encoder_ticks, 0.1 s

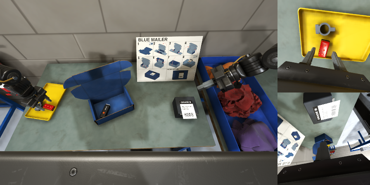R joints 78 65 -93 103 -51 29 39, 461 -300 238, -4 70 -71, -100 -6 0, 0. L joints 78 59 -121 71 -49 7 1, 463 574 51, 0 0 -100, 96 -28 0, 55. Torso joints 863. Base. Head 0 58. Camera 119 0 744, 53 0 -85, 0 -100 0
2937,2791,991,3216,1463,2381,2489,0,2933,2717,672,2857,1494,2122,2054,55,863,0,0,2048,2049,2709

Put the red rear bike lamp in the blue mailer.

2936,2792,991,3217,1464,2381,2489,0,2899,2698,671,2827,1526,2127,2053,55,863,0,0,2048,2049,2708
